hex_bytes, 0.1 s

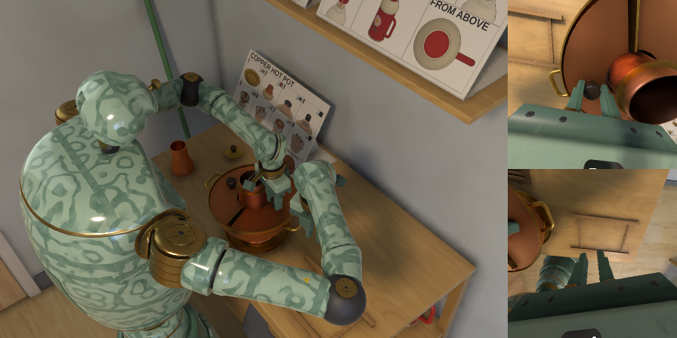R 74 1060 796, 1 100 1, 82 0 -57, 19. L -23 1128 968, 1 100 -1, -52 1 86, 28. Base. Camera 1309, -5 72 70, 100 7 0

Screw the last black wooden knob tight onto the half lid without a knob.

800800800800800800D4B7FD8078007F57FBADECBC800800800
